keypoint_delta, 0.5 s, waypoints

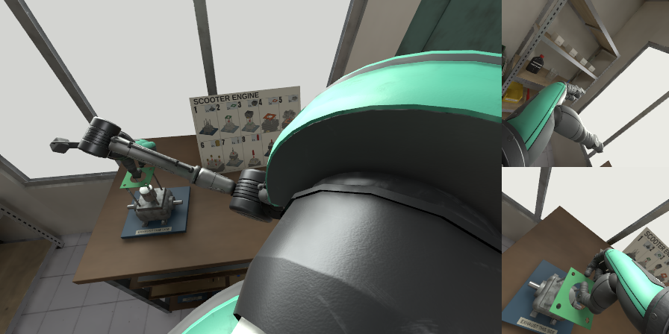R -319 462 406, 0 100 -6, -9 6 99, 4, tips 18 32 106, 19 58 107, 7 44 68, -10 41 60, -22 40 54. L -551 125 -159, -6 9 99, 99 14 5, 96, tips 15 12 123, 21 -106 124, 4 -106 125, -13 -107 122, -28 -104 102. Base. Head -54 48. Camera 644, 0 74 67, 100 0 0

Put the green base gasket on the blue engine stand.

R499505493501502516501499507t500501499i500498499m500500500r501499501l500500500 L501500500499500500499500500 B499500500
